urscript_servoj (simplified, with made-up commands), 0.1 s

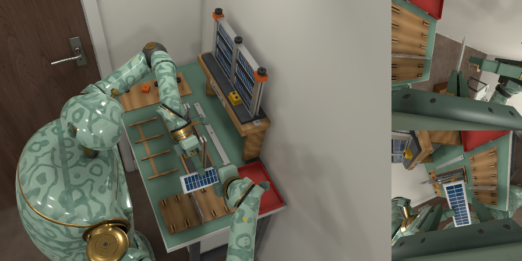R joints 105 56 -74 117 -79 79 -144, 432 -107 292, -2 70 -71, 4 -71 -71, 69. L joints 112 30 -82 129 -115 63 96, 391 -58 276, 21 -69 -69, 2 -70 71, 2. Torso joints 261. Base. Camera 176 -625 1259, 20 58 -79, 95 -32 1
right: servoj([1.8343, 0.9773, -1.2947, 2.0378, -1.3834, 1.3755, -2.5112])
right: rq_move(95)
left: servoj([1.9483, 0.5251, -1.4332, 2.2430, -2.0128, 1.1015, 1.6751])
left: rq_move(249)
set_torso([0.261])
set_base([0.000, 0.000, 0.0000])

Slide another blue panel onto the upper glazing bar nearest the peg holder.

right: servoj([1.8756, 1.0174, -1.2679, 1.9924, -1.3474, 1.4775, -2.5916])
left: rq_move(255)
set_base([0.000, 0.000, 0.0001])
